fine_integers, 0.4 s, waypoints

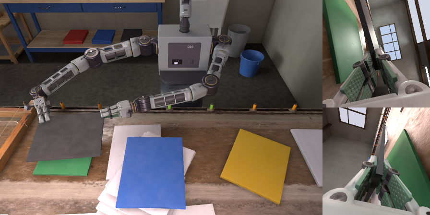R 627 -760 120, 87 50 -6, -6 -1 -100, 10. L 577 -455 120, 36 -93 -1, 7 1 100, 10. Camera 1432 -109 1000, -72 -3 -69, -3 100 -1
62717,-76041,12046,-14480,8664,-7801,1004,57651,-45546,12050,15497,3443,2307,1008

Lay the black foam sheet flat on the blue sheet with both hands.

68510,-67488,17441,-13797,7738,-8358,0,60034,-37699,17179,15141,4185,4939,559
